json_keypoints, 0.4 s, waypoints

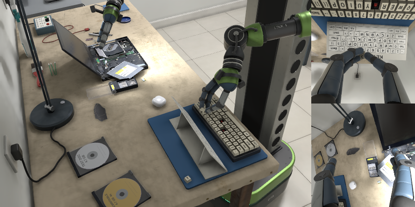R 508 -365 222, 56 7 -83, -39 -86 -33, 126, tips 0 -75 146, 12 74 147, -12 74 147. L 395 140 144, 57 -14 -81, 28 96 3, 5, tips 0 11 146, 12 -8 146, -12 -13 148. Base. Camera 943 698 824, -41 -65 -64, -81 58 -7
{"right": {"points": [441.4, -372.7, 321.3, 537.0, -302.2, 246.4, 479.8, -427.5, 197.8], "thumb": [0.0, -74.8, 145.6], "index": [11.5, 73.6, 146.7], "middle": [-11.5, 73.6, 146.7]}, "left": {"points": [326.5, 156.5, 241.7, 398.1, 151.8, 144.7, 391.1, 128.1, 143.8], "thumb": [0.0, 11.3, 145.7], "index": [11.5, -7.6, 146.1], "middle": [-11.5, -13.3, 147.8]}, "base": [0.0, 0.0, 0.000]}

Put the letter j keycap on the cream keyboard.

{"right": {"points": [441.6, -372.8, 321.1, 537.3, -302.3, 246.2, 480.1, -427.6, 197.6]}, "left": {"points": [314.2, 148.8, 226.2, 338.8, 152.5, 108.4, 328.7, 135.3, 107.4], "thumb": [0.0, 7.8, 144.5], "index": [11.5, -7.7, 146.1], "middle": [-11.5, -7.6, 146.0]}, "base": [0.2, -0.1, 0.000]}
